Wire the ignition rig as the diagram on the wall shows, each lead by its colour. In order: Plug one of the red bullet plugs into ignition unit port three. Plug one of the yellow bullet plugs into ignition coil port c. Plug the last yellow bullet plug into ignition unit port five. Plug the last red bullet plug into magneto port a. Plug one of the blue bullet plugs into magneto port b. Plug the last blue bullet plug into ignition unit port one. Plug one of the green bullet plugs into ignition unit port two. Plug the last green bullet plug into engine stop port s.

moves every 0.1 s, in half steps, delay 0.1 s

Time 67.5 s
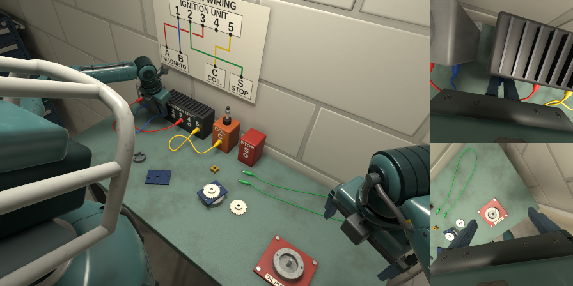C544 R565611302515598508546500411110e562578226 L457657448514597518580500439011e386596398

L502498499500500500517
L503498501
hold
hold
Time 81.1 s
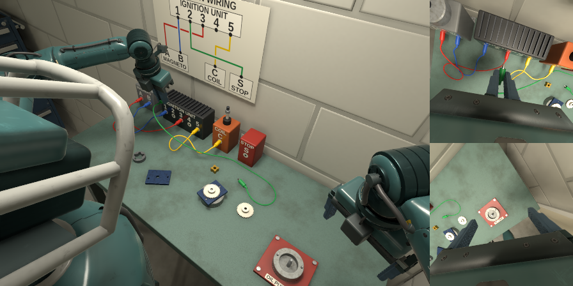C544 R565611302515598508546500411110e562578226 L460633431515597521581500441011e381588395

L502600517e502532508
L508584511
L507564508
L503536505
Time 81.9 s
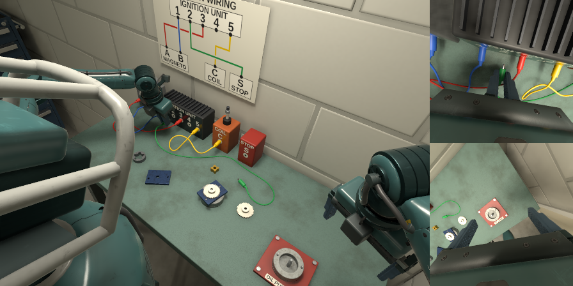C544 R565611302515598508546500411110e562578226 L461656435516597520579500439011e382595397

hold
hold
L501500511
L503500521
L508502523
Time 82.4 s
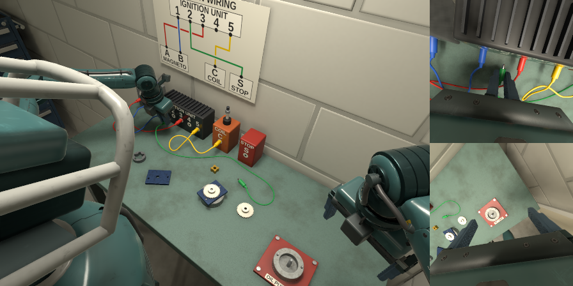C544 R565611302515598508546500411110e562578226 L461656437516597520579500439011e383595397

L511500519
L514498517
L514498517
L517496523502498499500
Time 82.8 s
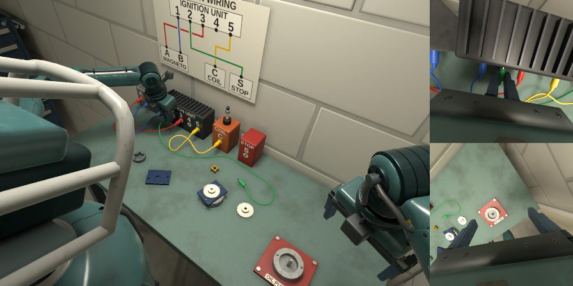C544 R565611302515598508546500411110e562578226 L463656441515597520579500439011e387595398

L522496527505498497500
L519496526
hold
hold
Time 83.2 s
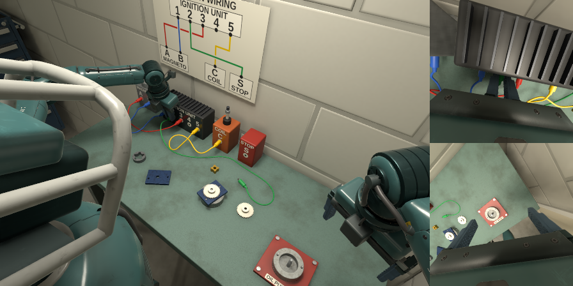C544 R565611301516598508546500411110e562578226 L464656442514597519579500439011e390595399

L505498509
L498500501
L498500496
hold
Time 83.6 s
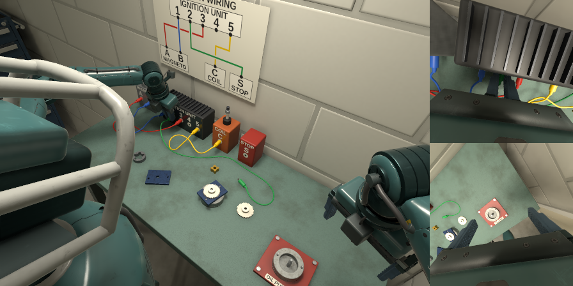C544 R565611302515598508546500411110e562578226 L464656442516596522579500439011e388595399

hold
L500500500500502500516
L501500502
hold
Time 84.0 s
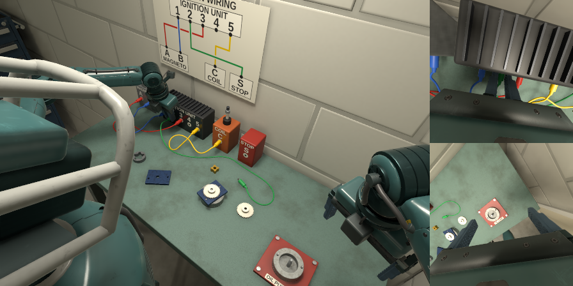C544 R565611302515598508546500411110e562578226 L464656442516596522579500439024e388595399

hold
hold
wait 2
L494470489e491484496
L491444475500496500500e484474493
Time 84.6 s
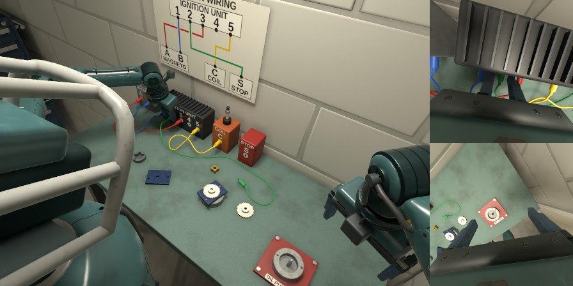C544 R565611302515598508546500411110e562578226 L464654441516596522579500439027e387594398

L513444454499486498500e500474496
L542458436497474499500e528472501
L565478428498466501500e557470505
L577494424498462501500e576474506
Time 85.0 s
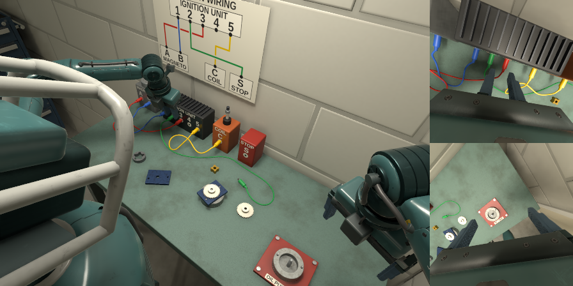C544 R565611302515598508546500411110e562578226 L471645428512596524589500454027e392588398

L579500424500460500500e586478503
L581500423499458498500e592480497
L579500424499460498500e595482491
L579500424499460498500e599486485
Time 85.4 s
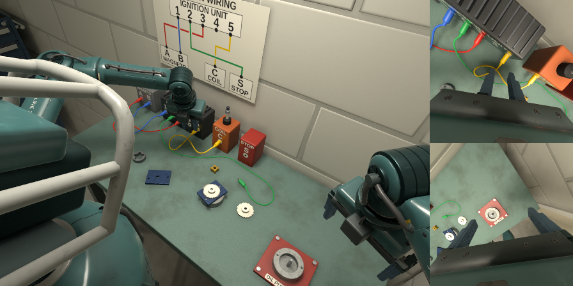C544 R565611302515598508546500411110e562578226 L489645412504596526598500483027e412583397

L580500422497460499500e604490477
L580500422497460499500e603492468
L579500424500460500500
L578500423500460500500
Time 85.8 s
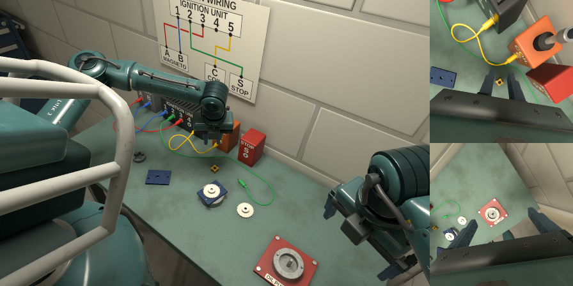C544 R565611302515598508546500411110e562578226 L507644395496596526599501514027e435581390

L578500423499460498500
L578504425499460498500e590508439
L570520432499460498500
L557538441499464498500
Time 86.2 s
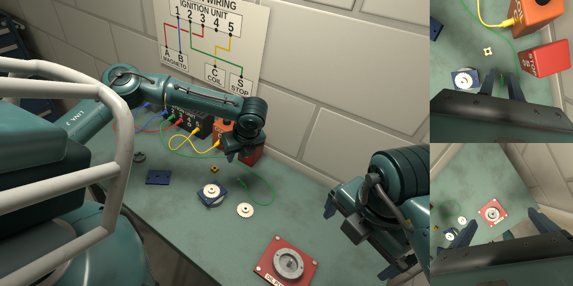C544 R565611302516598508546500411110e562578226 L523646378488597523590501543027e456584377

L532554467500472500500
L510556490502482499500
L500536500
hold
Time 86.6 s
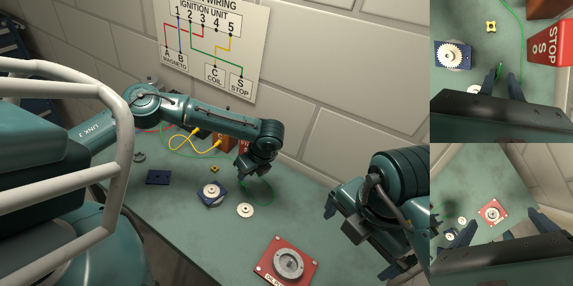C544 R565611302515598508546500411110e562578226 L527656373485597521583500556027e462591373

L501500502
hold
hold
hold
L496516500
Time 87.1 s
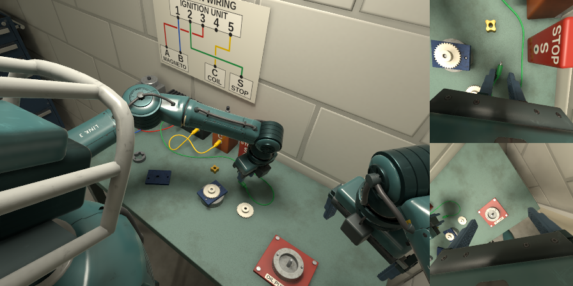C544 R565611302515598508546500411110e562578226 L527657374485597522583500556027e462591373

L494532501
L496538502497500499500e500514504
L499534498
L501524497500500500500
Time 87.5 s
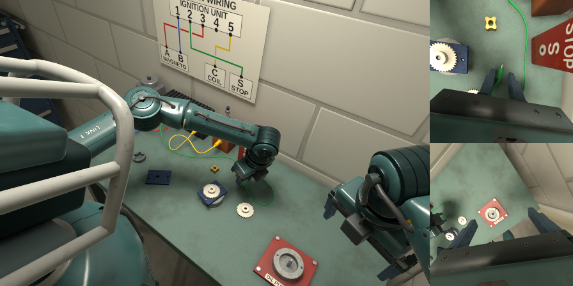C544 R565611302515598508546500411110e562578226 L527663374486597520583500556027e462594374

L500516500
hold
L500502500
hold
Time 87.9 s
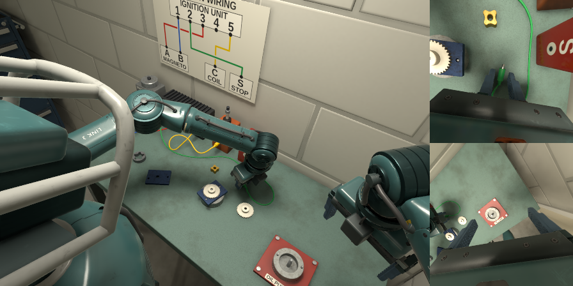C544 R565611302515598508546500411110e562578226 L527666374486597521583500556027e462596374

hold
L500500500500500500472
hold
hold
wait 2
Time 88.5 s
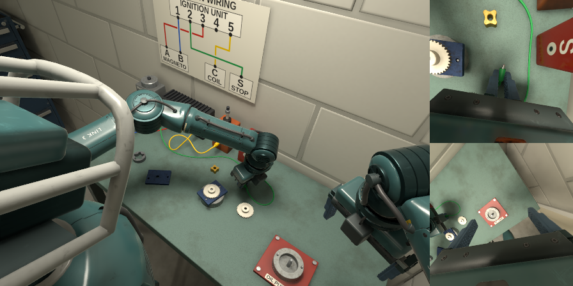C544 R565611302515598508546500411110e562578226 L527666374486597521583500556012e462596374

hold
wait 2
L500468500
L500436500500504500500
L496424505500520500500
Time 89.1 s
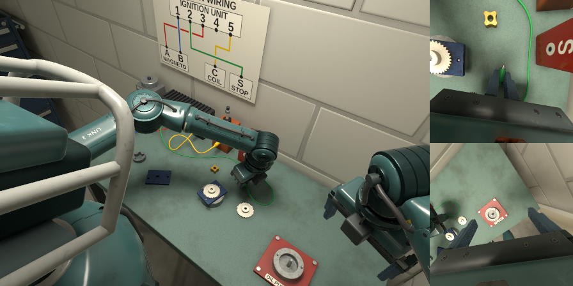C544 R565611302515598508546500411110e562578226 L527661374486597521583500556012e461592374

L493432508500540500500e474454512
L492452514500558500500
L492478514501566502500
L490490515501570502500
